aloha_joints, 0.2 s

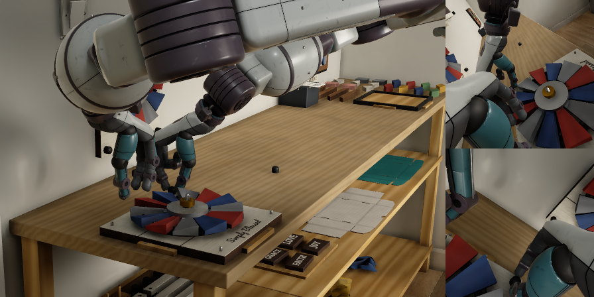R joints 94 9 -104 92 34 -67 87, 672 223 42, 2 2 -100, 97 24 3, 3, tips 22 41 153, 24 73 155, 9 55 86. L joints 79 74 -78 99 113 -52 -62, 602 394 95, 0 0 -100, -30 95 0, 38, tips 21 -28 153, 34 -87 155, 9 -87 155. Torso joints 510. Base. Camera -402 1255 531, 65 -72 -27, -74 -67 2
[1.371, 1.297, -1.369, 1.734, 1.966, -0.907, -1.089, 0.32, 0.021, -0.028, 0.153, 0.034, -0.087, 0.155, 0.009, -0.087, 0.155, 1.637, 0.153, -1.822, 1.607, 0.591, -1.169, 1.525, 0.02, 0.022, 0.041, 0.153, 0.024, 0.073, 0.155, 0.009, 0.055, 0.086, 0.510, 0.000, 0.000, 0.000]

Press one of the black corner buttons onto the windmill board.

[1.371, 1.297, -1.369, 1.734, 1.966, -0.907, -1.089, 0.32, 0.022, -0.028, 0.153, 0.034, -0.087, 0.155, 0.009, -0.087, 0.155, 1.637, 0.153, -1.823, 1.607, 0.590, -1.169, 1.525, 0.03, 0.022, 0.040, 0.153, 0.024, 0.074, 0.155, 0.009, 0.055, 0.086, 0.510, 0.000, 0.000, 0.000]
